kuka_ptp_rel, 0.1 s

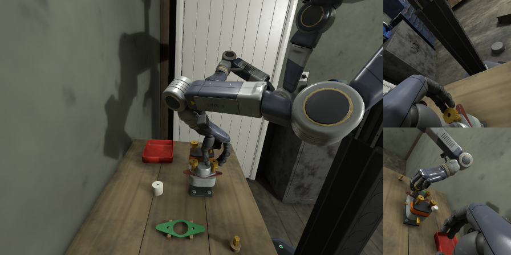R joints 45 12 -6 100 60 -110 -76, 395 -259 222, 16 27 -95, 48 82 31, 29, tips 15 25 124, 24 69 125, 6 68 125, -10 41 66, -21 39 60. L joints 1 47 -49 47 62 -108 -128, 428 37 115, 0 0 -100, 96 28 0, 22, tips 15 -28 124, 24 -64 125, 7 -64 126, -10 -40 66, -21 -39 60. Torso joints 781. Base. Camera 534 518 430, -6 -92 -39, -100 4 6

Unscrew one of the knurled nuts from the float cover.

R: GRIP(29.0)
L: PTP_REL {A1 1.67, A2 -1.77, A3 1.55, A4 2.32, A5 -0.20, A6 1.39, A7 4.90}
L: GRIP(6.4)
L: SET_thumb({thumb_x 0.5, thumb_y -4.6, thumb_z -0.9})
L: SET_middle({middle_x -0.1, middle_y 3.0, middle_z -1.1})
L: SET_little({little_x -0.1, little_y 0.0, little_z -1.0})
